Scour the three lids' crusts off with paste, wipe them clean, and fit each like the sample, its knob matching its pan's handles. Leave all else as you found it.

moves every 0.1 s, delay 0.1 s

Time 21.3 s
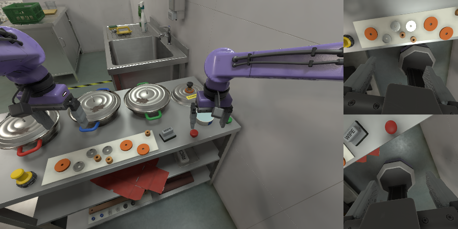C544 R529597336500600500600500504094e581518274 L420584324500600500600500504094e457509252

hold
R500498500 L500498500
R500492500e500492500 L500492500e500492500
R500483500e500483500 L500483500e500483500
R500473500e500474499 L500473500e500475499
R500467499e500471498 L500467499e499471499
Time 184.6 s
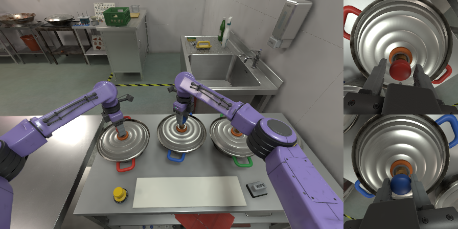C544 R512633374500600500437500422038e564580309 L438635363500600500441500580054e394579291

R501505500500508500500 L501500499500435500500
R500505500500518500500 L500500500500428500500e500489500
R500504500500536500500 L500500500500426500500
R500503500500553500500e501496500 L500500500500425500500
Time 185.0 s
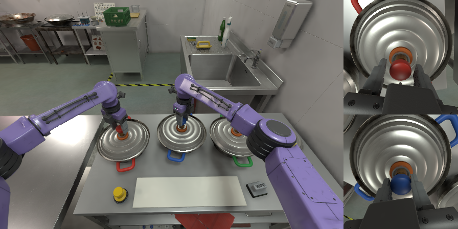C544 R512635374500600500433500426038e564581309 L438635363500600500405500533054e394576291

R500503500500566500500 L500500500500426500500
R500503500500572500500 L500500500499426500500e502488501
R501503500500574500500e501492501 L500500501499426500500
R501503501500575500500 L500500501499425500500
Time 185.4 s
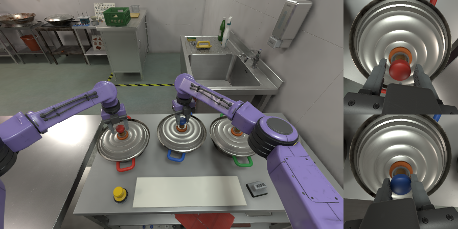C544 R512634375500600500402500478038e564578309 L438635363500600500411500455054e394572291

R501503501500575500500e500493500 L500500501500425500500
R501503501500576500500 L500499500500425500500e502486500
R501503500500575500500 L500500500500426501500
R501503500500575500500 L501501500499426500500
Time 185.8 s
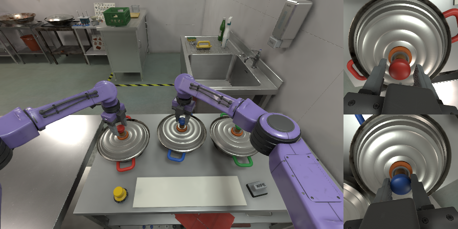C544 R511634375500600500416500555038e564575309 L438635363500600500471500404054e395568291

R502503500500575500500e499490500 L501500501500426500500e505486501
R502503500500575500500 L501500501500425500500
R502503500500575500500 L500499500500425500500e505487501
R501503500500575500500 L500499500500425500500
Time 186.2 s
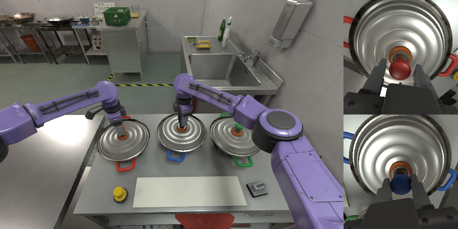C544 R511634375500600500481500598038e563572309 L438635363500600500548500412054e397563291

R501503500500575500500e498492499 L500499500500425500500
R501503499500576500500 L501500500500426500500
R501502499500576500500 L500500500500426500500e509484501
R501502499500575500500 L501500501500426500500
